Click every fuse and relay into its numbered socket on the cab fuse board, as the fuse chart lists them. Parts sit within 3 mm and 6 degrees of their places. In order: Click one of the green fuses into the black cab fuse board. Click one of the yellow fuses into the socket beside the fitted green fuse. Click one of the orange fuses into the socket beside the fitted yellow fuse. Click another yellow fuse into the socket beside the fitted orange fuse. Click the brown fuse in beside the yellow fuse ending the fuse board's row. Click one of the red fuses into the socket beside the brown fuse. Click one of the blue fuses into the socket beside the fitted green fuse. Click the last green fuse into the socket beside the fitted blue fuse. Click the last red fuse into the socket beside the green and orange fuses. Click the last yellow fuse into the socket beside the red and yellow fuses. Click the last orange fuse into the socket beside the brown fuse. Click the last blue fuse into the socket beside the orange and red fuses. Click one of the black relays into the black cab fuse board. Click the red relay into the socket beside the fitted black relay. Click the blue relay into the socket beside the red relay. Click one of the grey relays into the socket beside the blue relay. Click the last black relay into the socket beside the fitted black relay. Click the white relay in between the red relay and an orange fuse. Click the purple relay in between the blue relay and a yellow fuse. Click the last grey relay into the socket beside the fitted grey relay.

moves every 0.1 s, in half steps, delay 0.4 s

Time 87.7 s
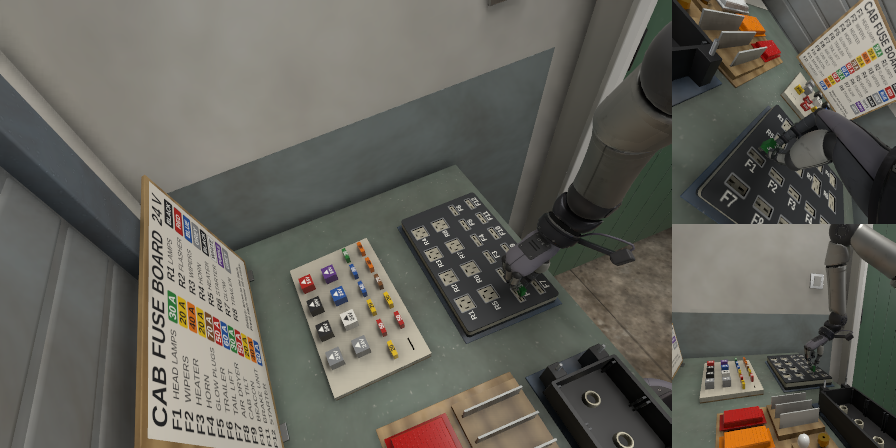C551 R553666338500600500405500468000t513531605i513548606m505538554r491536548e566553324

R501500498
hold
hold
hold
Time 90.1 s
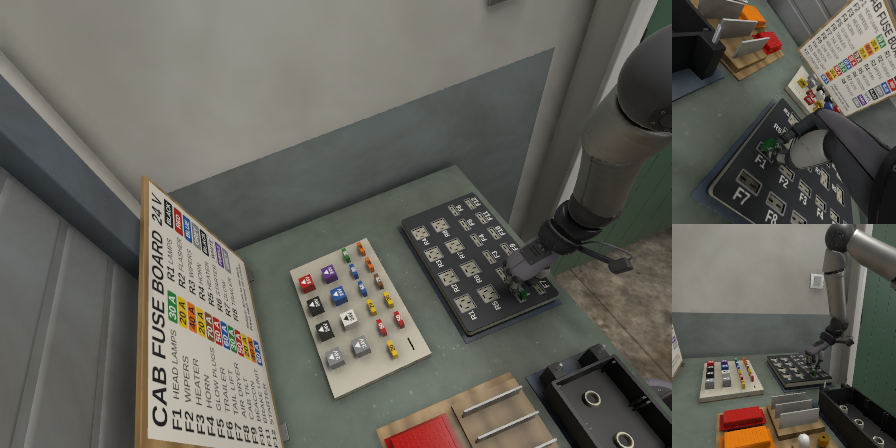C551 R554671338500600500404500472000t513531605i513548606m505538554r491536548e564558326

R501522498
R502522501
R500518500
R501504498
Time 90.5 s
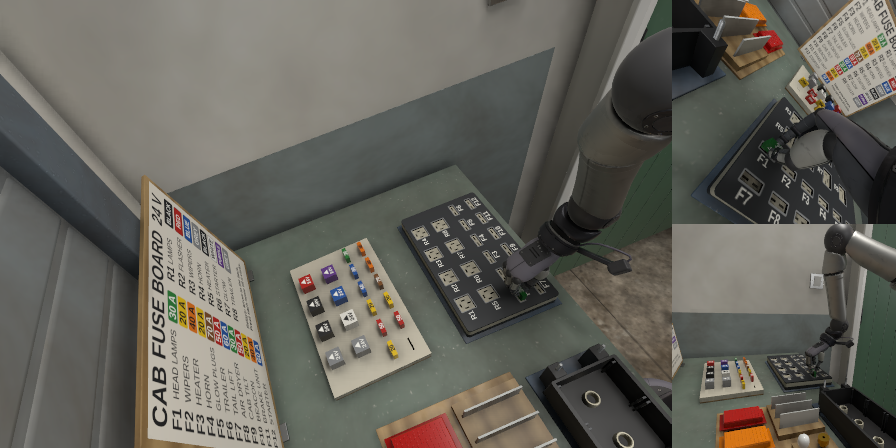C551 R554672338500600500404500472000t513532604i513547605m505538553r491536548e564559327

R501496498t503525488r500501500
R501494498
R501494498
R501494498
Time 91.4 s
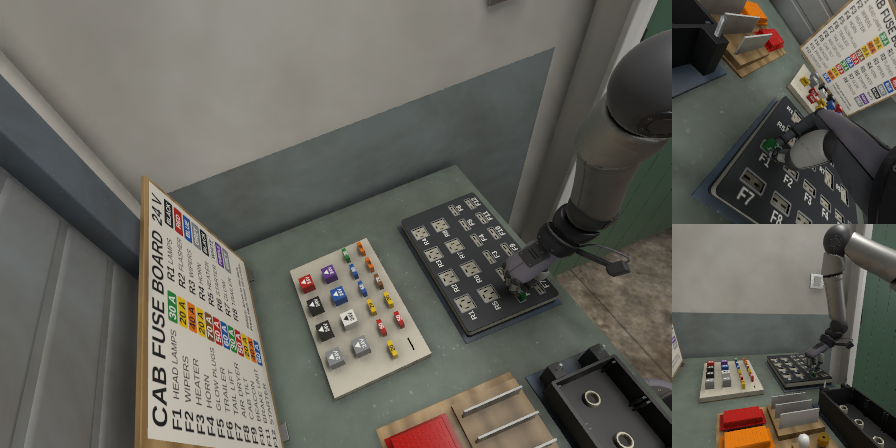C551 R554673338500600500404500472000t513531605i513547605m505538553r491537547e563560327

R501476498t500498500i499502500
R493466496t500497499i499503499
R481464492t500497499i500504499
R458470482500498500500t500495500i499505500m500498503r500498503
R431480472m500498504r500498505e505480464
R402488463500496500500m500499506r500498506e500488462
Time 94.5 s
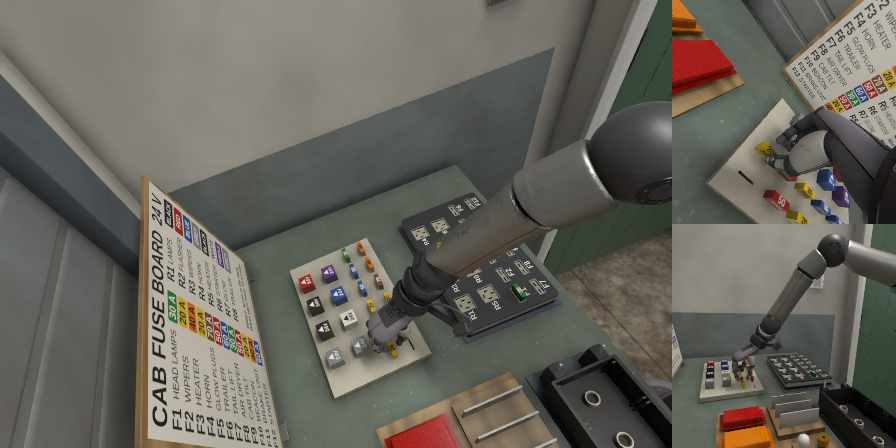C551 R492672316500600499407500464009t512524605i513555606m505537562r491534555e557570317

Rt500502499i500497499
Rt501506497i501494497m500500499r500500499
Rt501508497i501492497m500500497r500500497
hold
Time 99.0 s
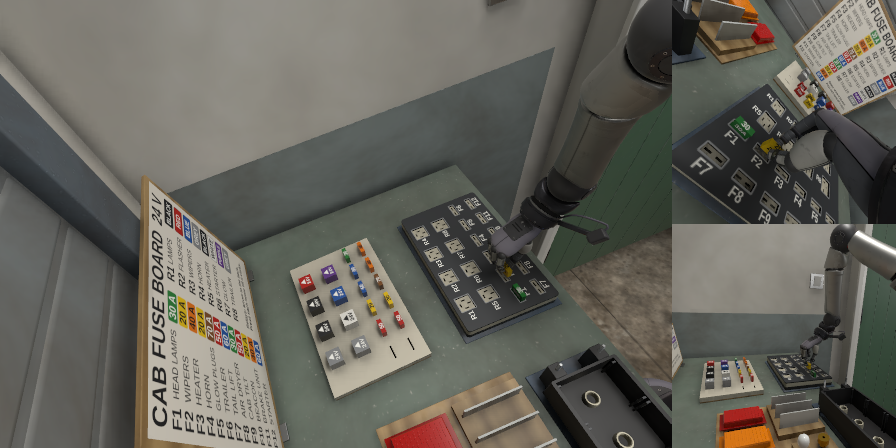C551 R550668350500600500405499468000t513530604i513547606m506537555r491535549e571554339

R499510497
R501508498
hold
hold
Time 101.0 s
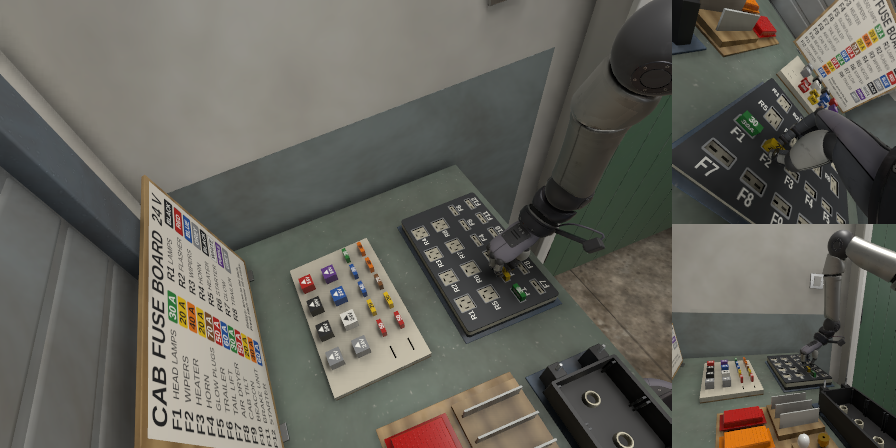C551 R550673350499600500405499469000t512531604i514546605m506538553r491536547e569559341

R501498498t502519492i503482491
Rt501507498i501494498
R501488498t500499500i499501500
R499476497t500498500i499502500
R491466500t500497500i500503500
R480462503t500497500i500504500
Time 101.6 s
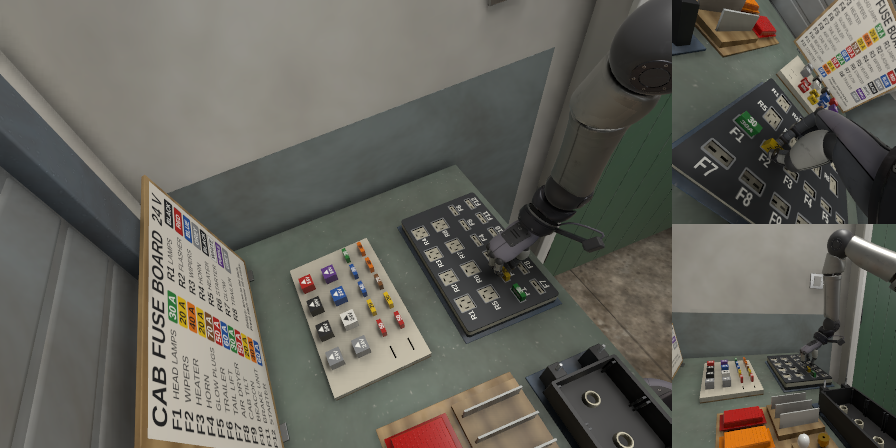C551 R550673350500600500405500470000t513530604i515546605m506538553r491536547e569558341

R454468510500498500500t500496500i499506500m500498503r500499504
R424478516m500498504r500498505
R393488522m500499506r500498506
R370494526501496498500r500499505
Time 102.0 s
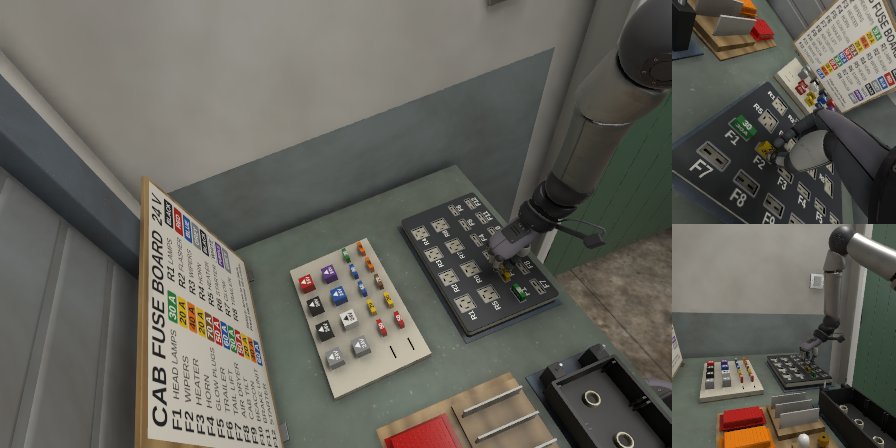C551 R549670350500600500405499470004t512527605i514549605m506538553r491536547e570556339

R358496529
R354496531502496501500m500500502
R352496532r500500501
R351496534501498503500m500500502
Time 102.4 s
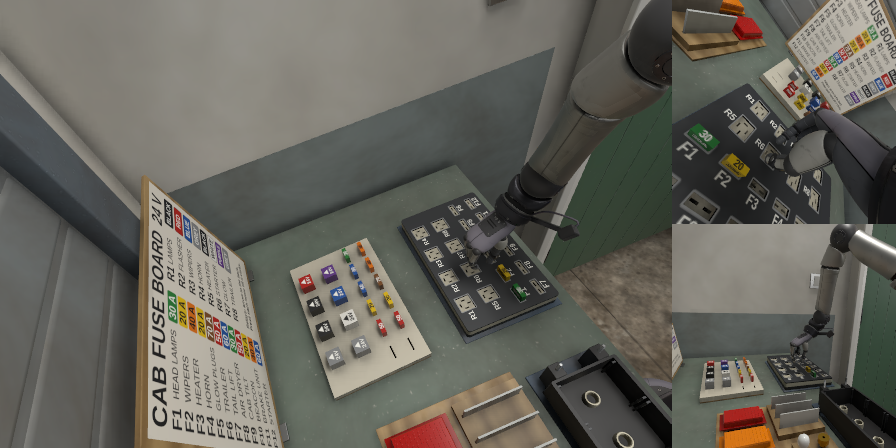C551 R537667353500600499405500468009t512524605i513554605m506536558r492534553e570554337

R352498532
R357498530499498502500
R373502525500498500500m499501501
R394508521
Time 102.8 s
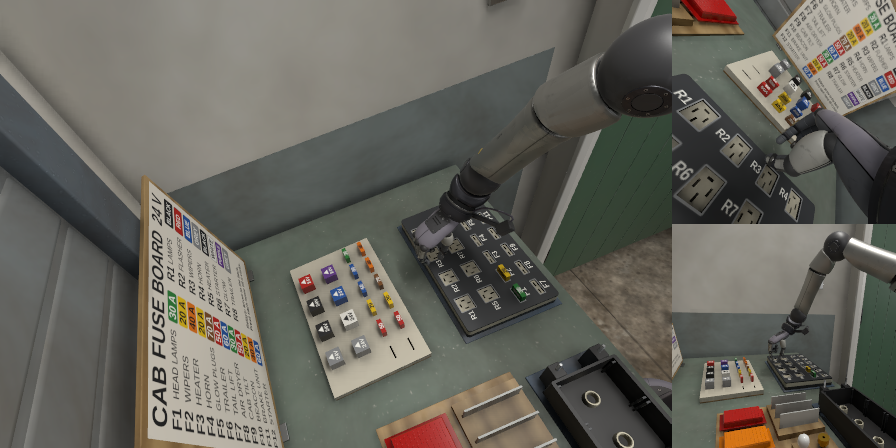C551 R514666358500600500406500466009t512523605i513554605m506536560r492534555e566561336

R425514512502498501500t500501500
R453518507
R478514504
R493510501
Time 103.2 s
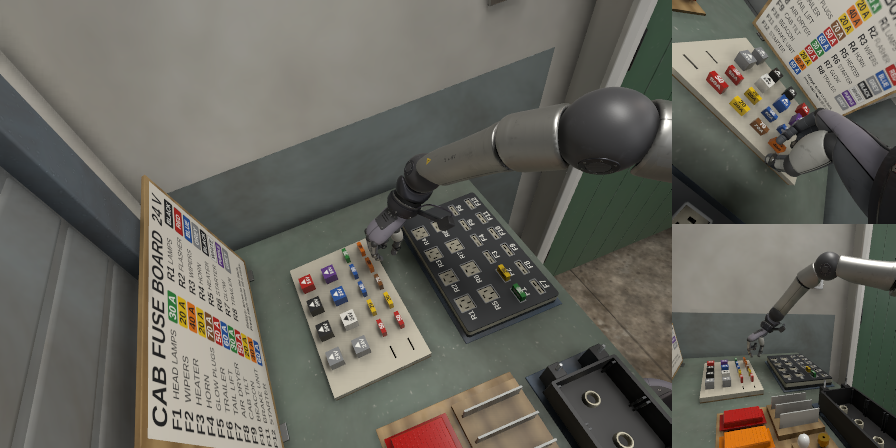C551 R492667363501600500406500465009t512523605i513554605m505536562r492534555e559577335

R498504499499500502500
hold
hold
hold
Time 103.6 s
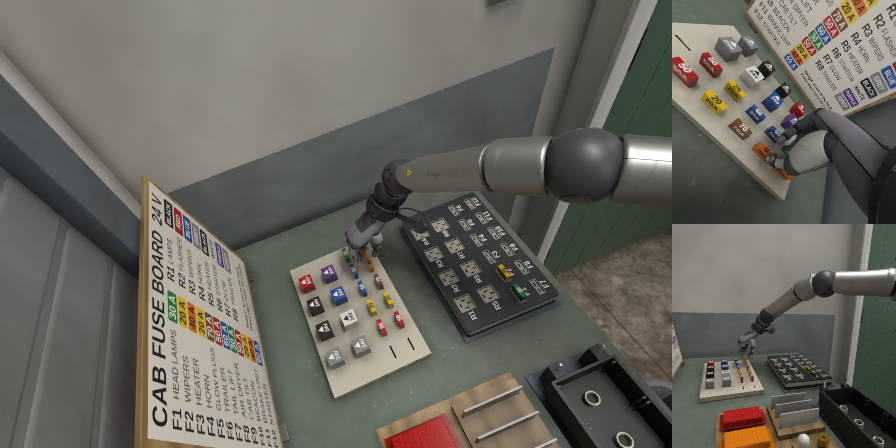C551 R484669364501600500407501464009t512524605i513554605m505537562r492534555e558591336

hold
R503506499
R503516499
R503526499
R503530499t500505500i500496500
R504524497i500495500
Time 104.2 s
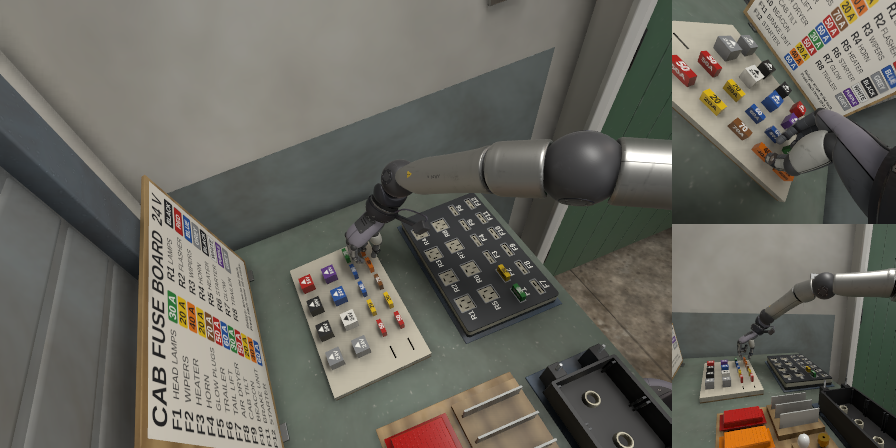C551 R483670364500600500407500464009t512524605i513554605m505537562r492534555e558593337

R504518497t500505500i500494500
Rt500505500i501494500
Rt500505500i501494500
Rt500503499i500497499
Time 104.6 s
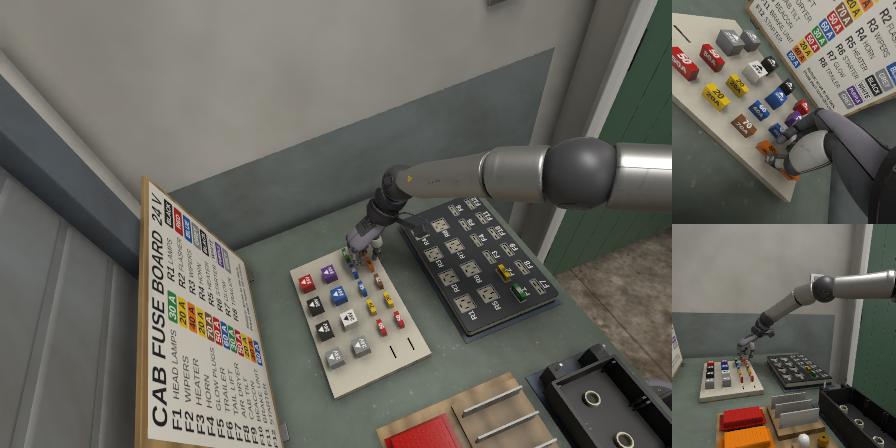C551 R483673364500600500407500464007t513525605i513554606m505537562r492534555e559597337

Rt501507497i501493497m500500498r500500499
Rt501508497i501492497m501500497r500500497
Rt501509497i502491497
Rm500500497
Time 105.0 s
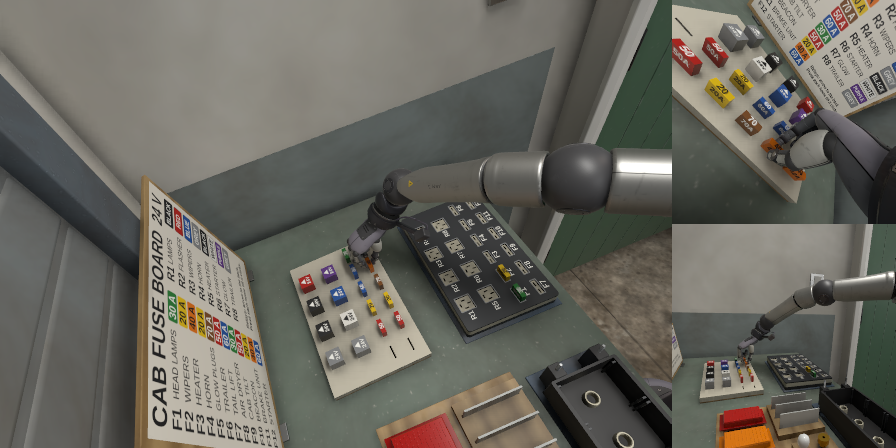C551 R484676364500600500407500464000t512530605i513548606m505537562r492534555e559599338

Rr500500498
hold
Rm500500497r500500498
hold
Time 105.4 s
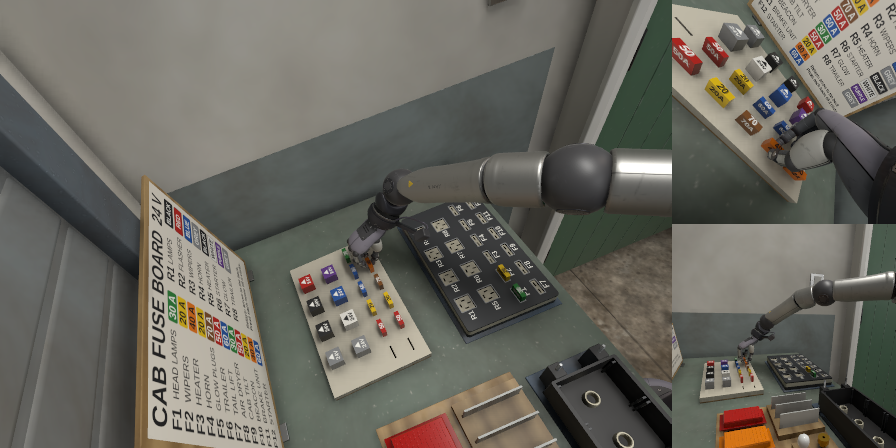C551 R484676364500600500407500465000t513530604i513548606m505537560r492534553e559599338

Rr500501498
hold
R501492498
R501486498
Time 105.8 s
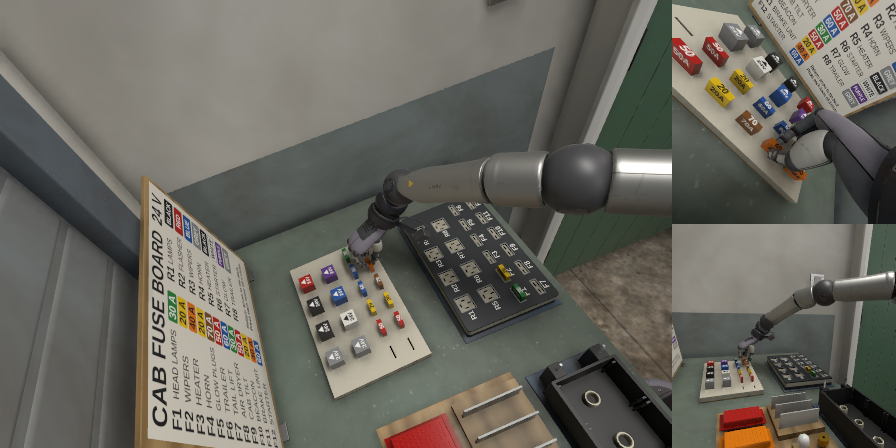C551 R484676364500600500407500465000t513531604i514548606m505537557r492534551e559599338

R501474498m500500499r500501499
R505464498
R513450498
R524440497
R549440497500502500500
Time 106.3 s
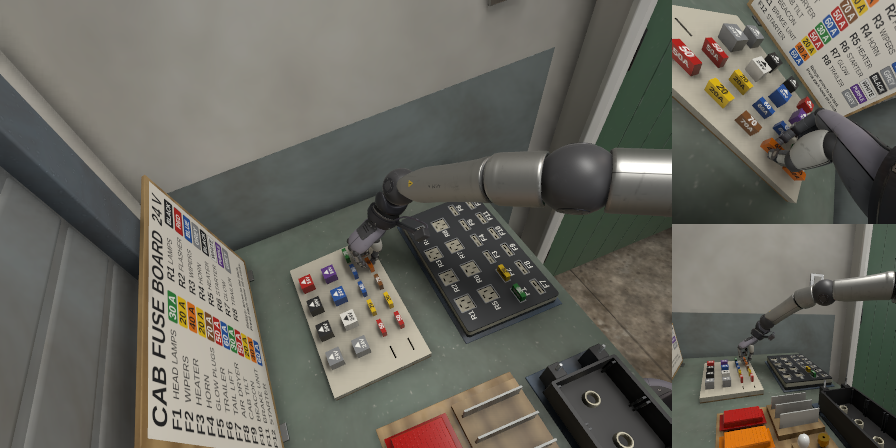C551 R483675364500600500407500465000t513531604i514548606m505537555r492535549e559598337

R577448496e514380494
R608466494e528376503
R629482492500502500500t502508498e539384516
R644492488e546396524
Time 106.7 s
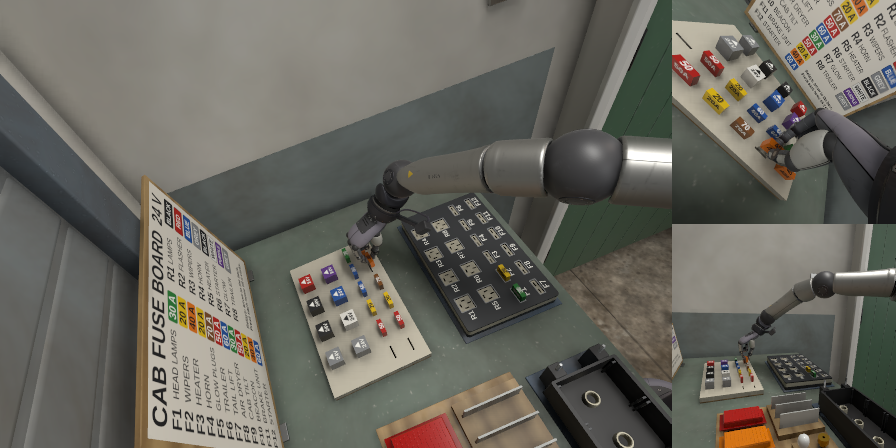C551 R485669364500600500407500464000t513531604i514548606m505537554r491536548e558590336

R650498487e550410529
R652500488501502498500e552424530
R651500490
R646502489499502497500
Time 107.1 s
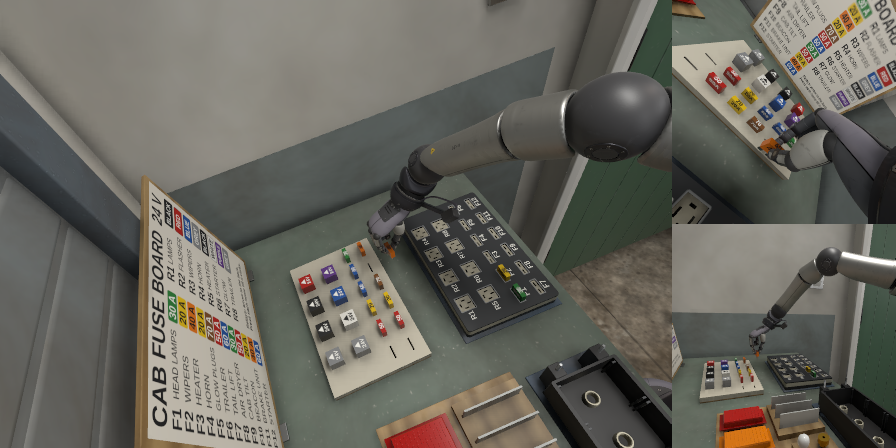C551 R498663364499600500406499466000t513531604i514548606m505537554r491536548e561571336

R641504491499502497500
R623512491
R600520492
R568526495
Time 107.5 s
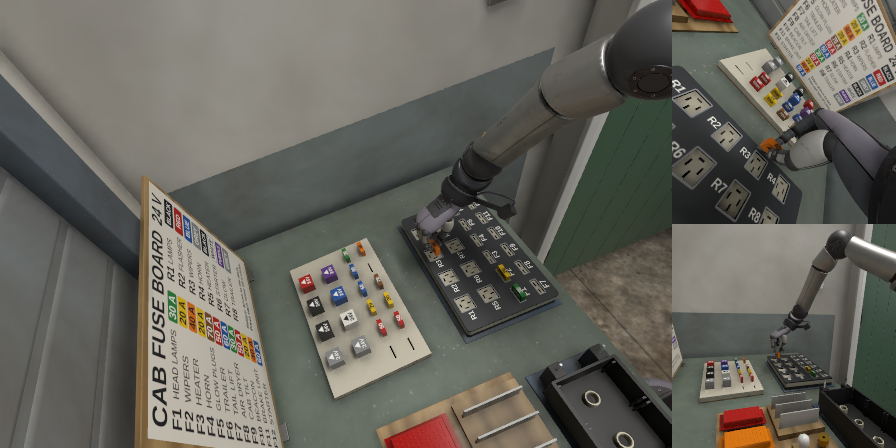C551 R521662363499600500406499467000t513530605i514548606m505537554r491536548e569558340

R540526497
R520522497
R508514498
R504508497
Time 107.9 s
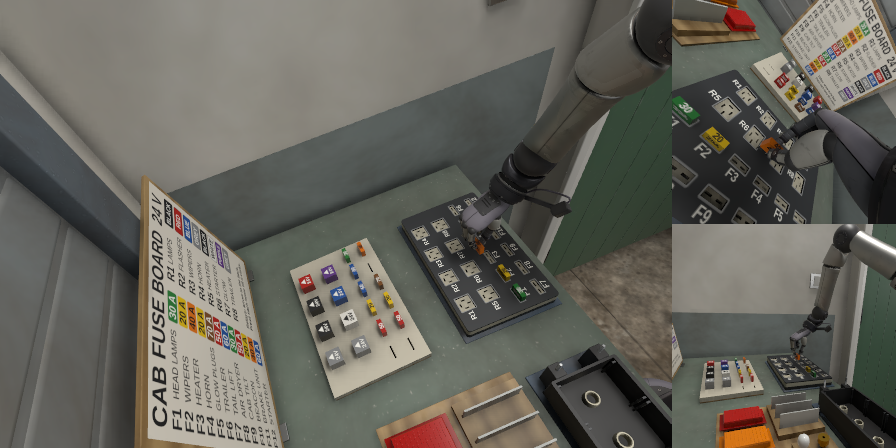C551 R541664361499600500405500467000t513530605i514548606m505537554r491536548e574553343

hold
hold
hold
hold
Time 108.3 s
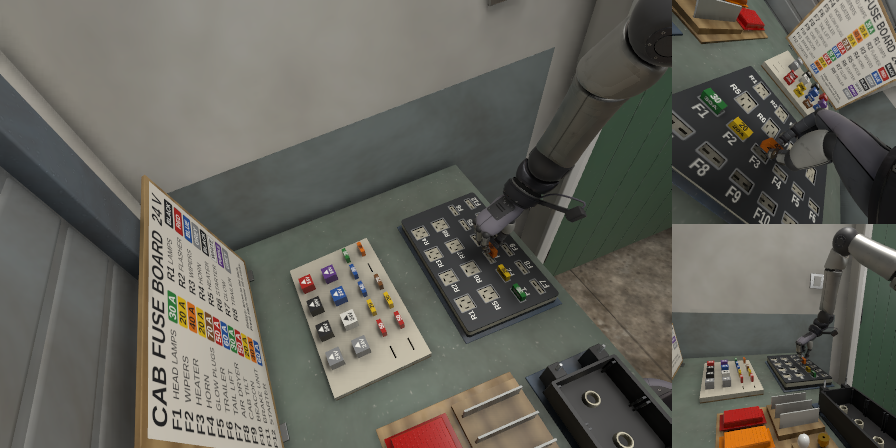C551 R546668361500600500405500468000t513530605i514548606m505537554r491536548e574555346

hold
R500500500500508500500
R502502501500512500500
R500504500500512500500
R500506500
R501508498t502509497i500492497
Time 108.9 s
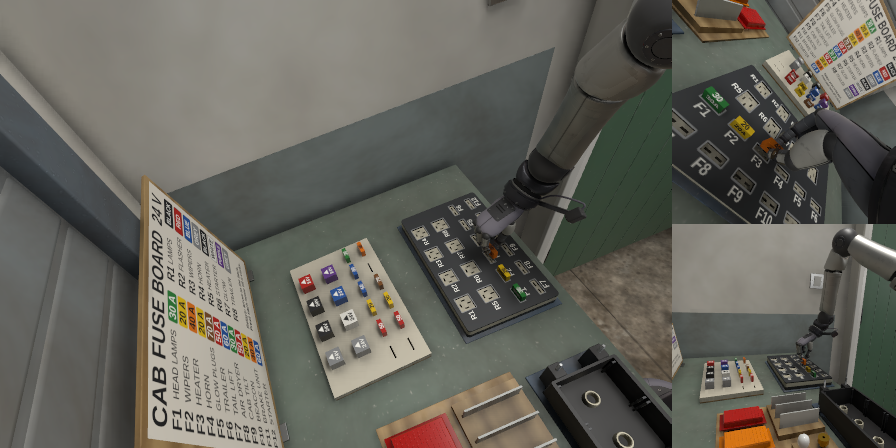C551 R546668361500600500405500467000t513530605i514548606m505537554r492536548e574556346

R501508498
R501510498
R501510498
hold
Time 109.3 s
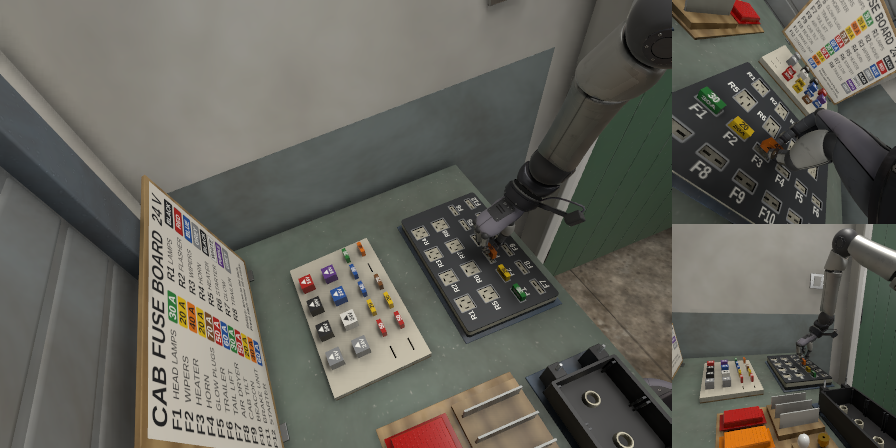C551 R546669361500600500404500473000t513530605i514548606m505537554r492536548e574556346

hold
hold
R502498501e506498506
R502492501t501507498
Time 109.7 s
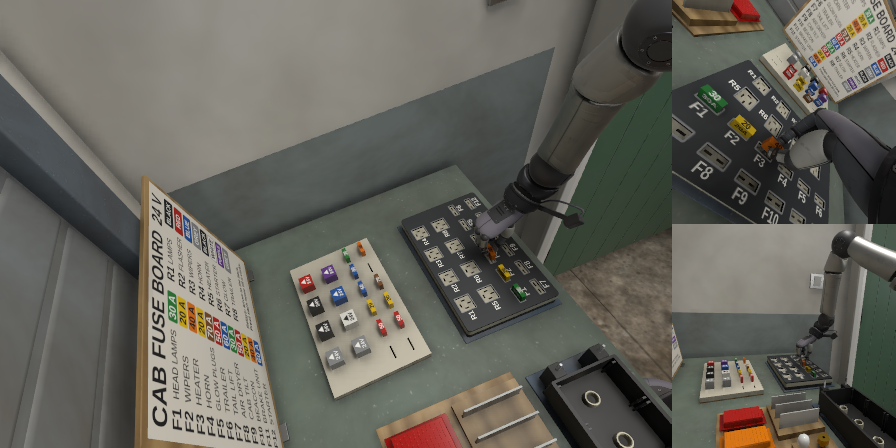C551 R546670361500600500404500473000t514531604i513548606m505537554r491536548e574557347

R502490501
R501490498
hold
hold
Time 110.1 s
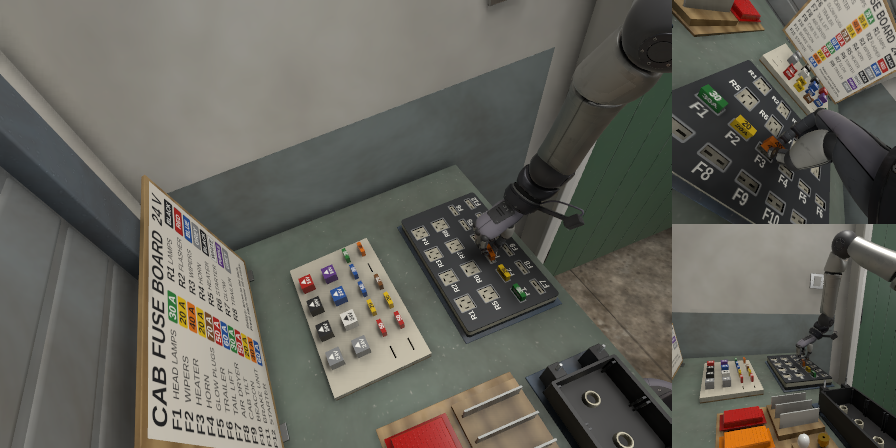C551 R546670361500600500404500473000t514532604i513548606m505537554r491536548e574557347

hold
hold
R501498498500488500500
R499498497500476500500
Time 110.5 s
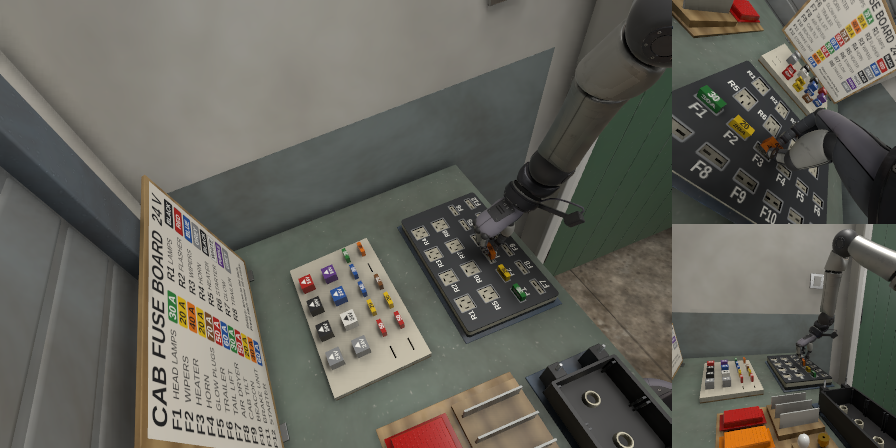C551 R546669362500600500404500473000t514531604i513548606m505537554r492536548e575556347

R499500497502476501500t500508498i502491497
R501502498
R501506498
R501508498
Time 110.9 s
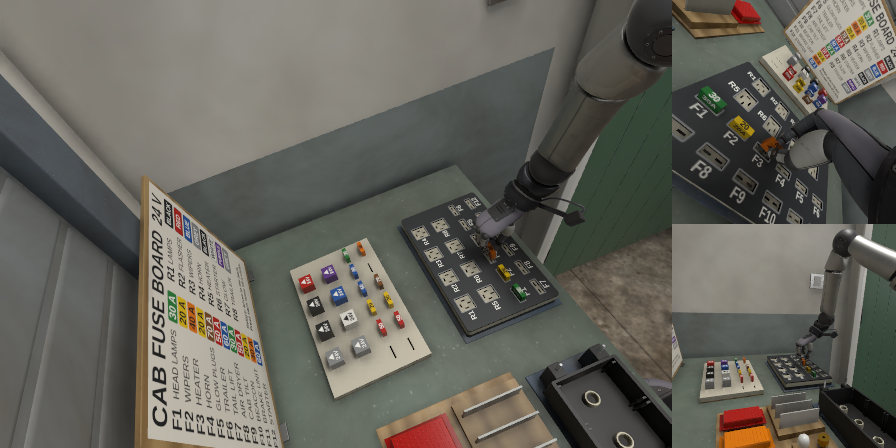C551 R546669361500600500404500471000t514531604i513548606m505537554r491536548e575556347

R501510498
R501510498
R501508498
hold
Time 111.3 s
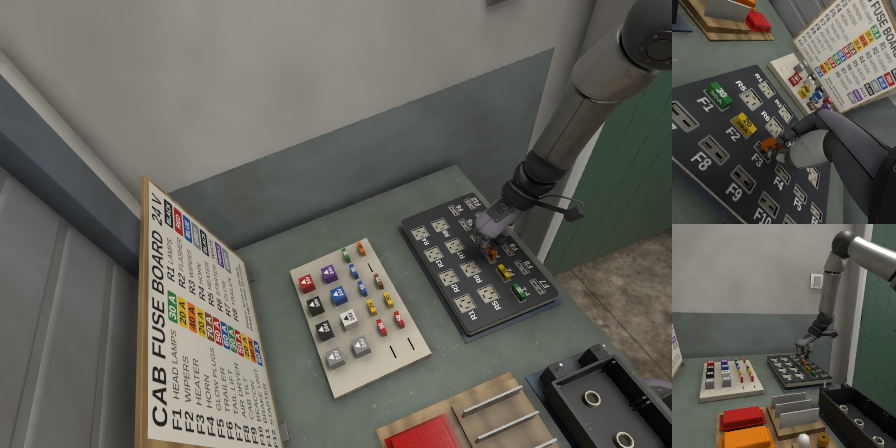C551 R546670361500600500407500462000t514531605i514548606m505537554r491536548e574557347

hold
hold
R501506498t501514495i502485494
R503508499t502522490i504477489
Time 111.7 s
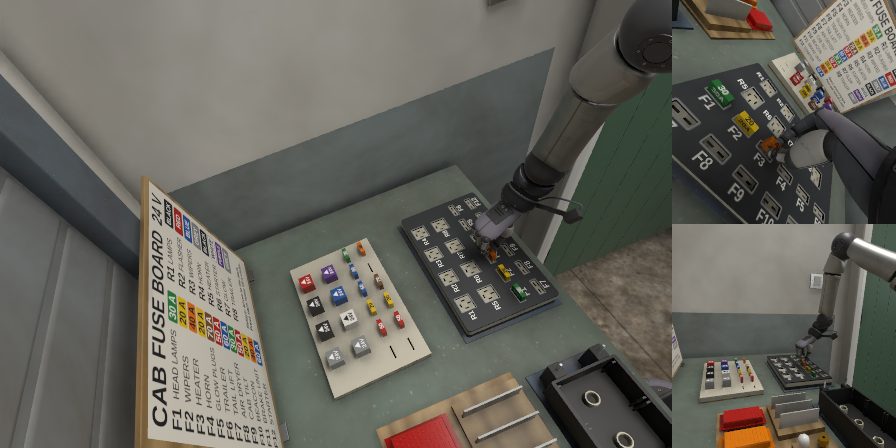C551 R546671361500600501407500462000t514531605i514548606m505537554r491536548e574558348

R503514499t502525488i504474486
R503518499m500501499r500500499
R501522498
R503524499i505474487r500501499
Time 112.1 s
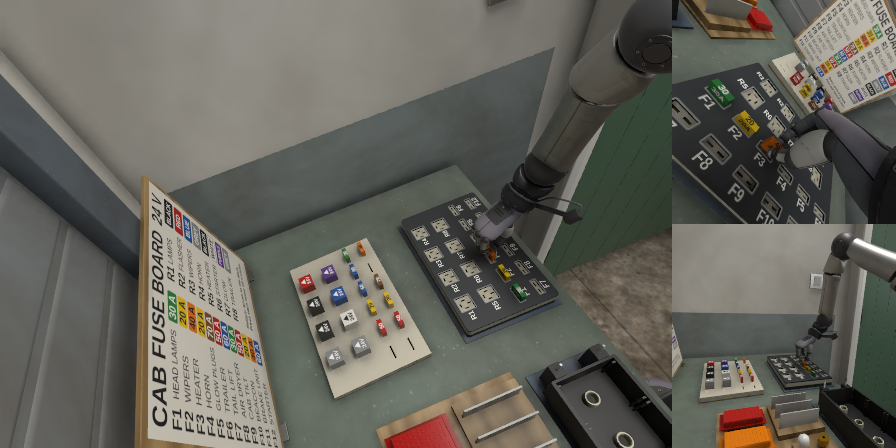C551 R546671361499600501407500462000t514531605i514548606m505537554r491536548e574558348

R500522500
hold
R500506500
R501498498
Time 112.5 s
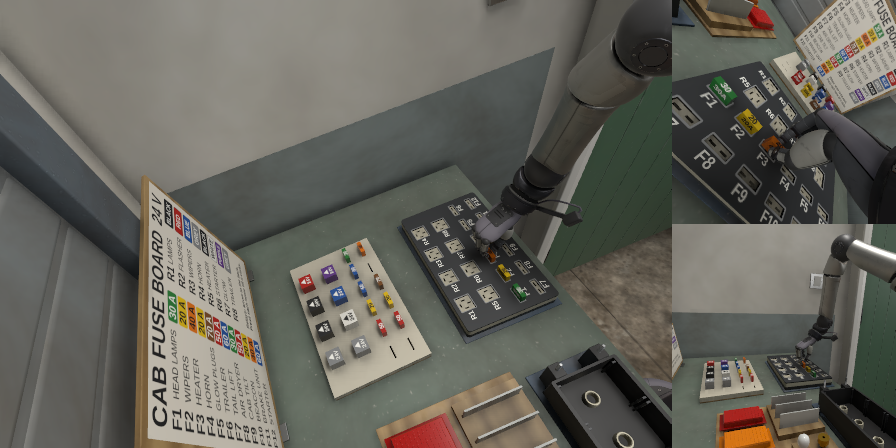C551 R546673361499600500407499462000t514532604i514547605m505538554r492536547e574559349

R501496498
R501494498
hold
hold
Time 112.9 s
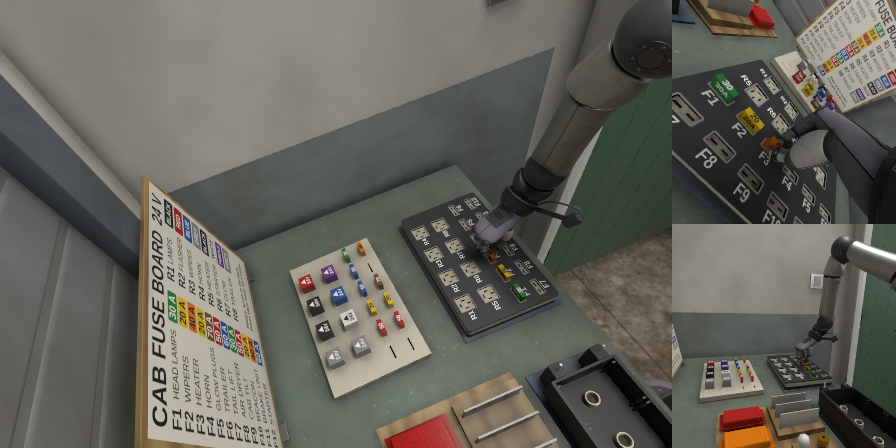C551 R546674361499600500407499462000t514532604i513547605m505538553r491537547e574561350

hold
R501498498t502520492i504481491m500500499
Rt500507498i501493498m500500499
R501488498t500499500i500501500m500500501
R498478499t500498500i500502500m500500501
R491466495t500497500i500503500
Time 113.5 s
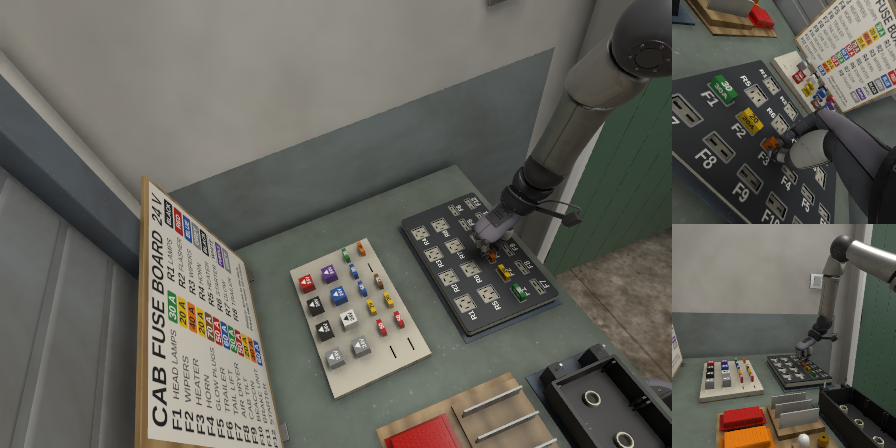C551 R546673361500600500407500462000t514531604i513547606m505538553r491537547e574560349

R481462490t500497500i499504500
R456468481t500495500i499506500m500500502r500499504
R429476471t499496500m500499505r500498505
R398486462r500498506e482502474
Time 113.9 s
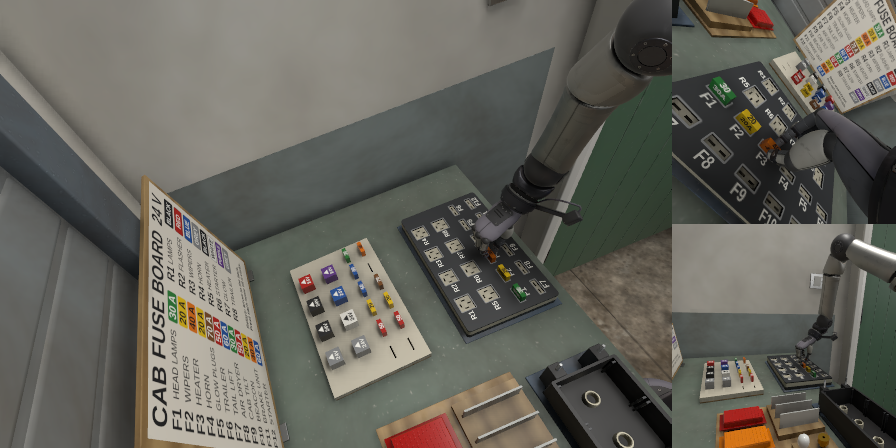C551 R546671362500600501407500462003t513528605i513549606m505538554r491537547e574559349

R379492454r500499504
R366496449500502500500m500500502r500499503
R361496446m500500502
R357498444r500500501
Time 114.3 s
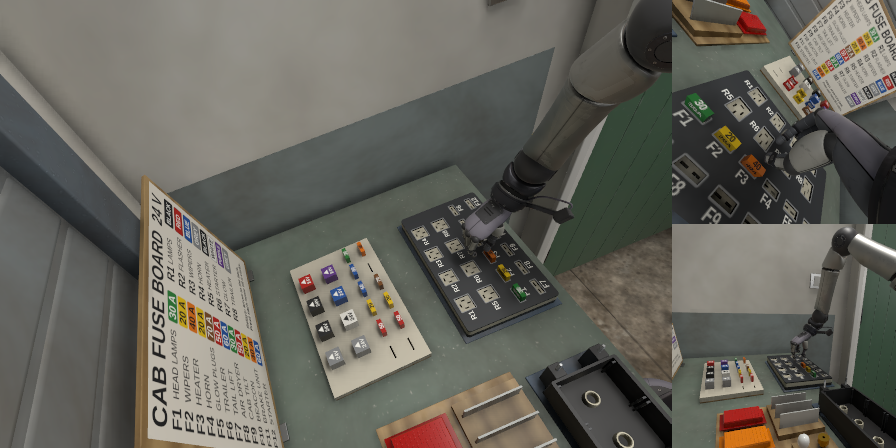C551 R539667359500600500407500462009t513524605i513554606m505537557r492535551e573555344

R357498444499502502500m500500502r500500501
R359498445t500501500
R366498449m500500502
R379502454499502502500
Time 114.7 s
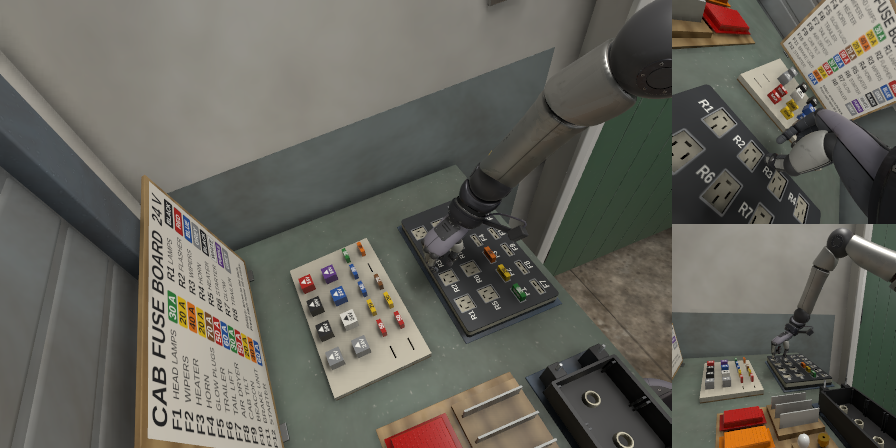C551 R518666351500600500407500463010t513523605i513555606m505537560r492534555e568558339

R400508458
R428514469
R457516479
R478514490
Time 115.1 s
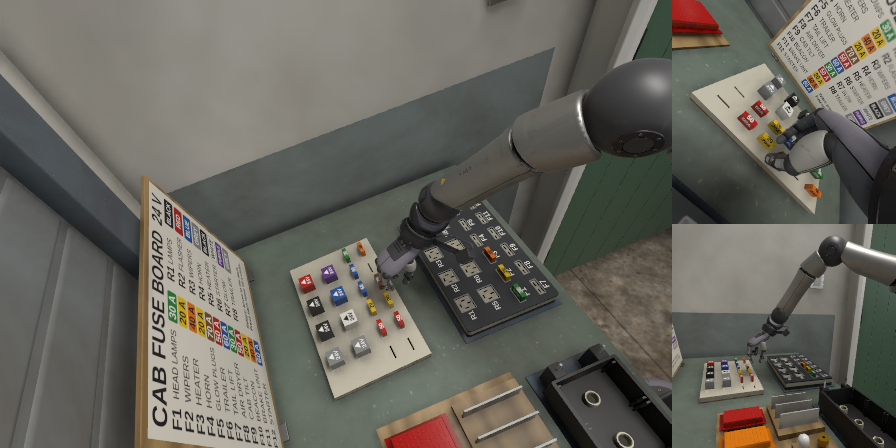C551 R496666343500600500407500463009t513524605i513555606m505537562r492534555e560567329

R491508495
hold
R501500498
hold
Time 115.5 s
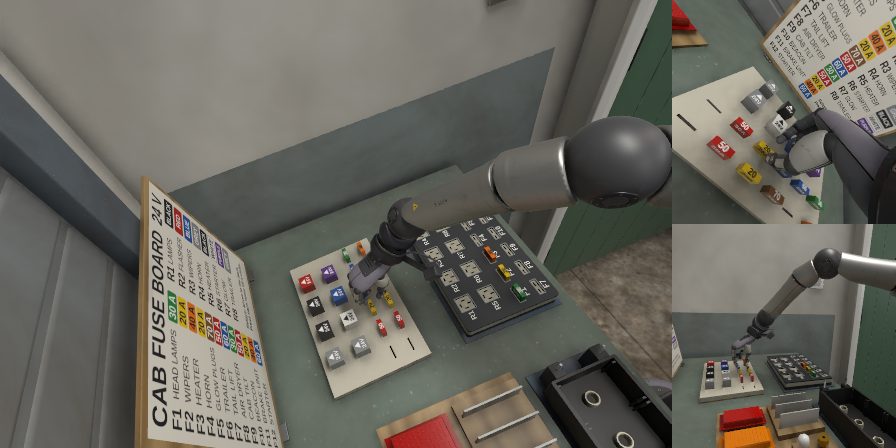C551 R484669339500600500407500464009t513524605i513555606m505537562r492534555e556577323

hold
R503508499
R503520499
R502528501
R500530500t500505500i501494500
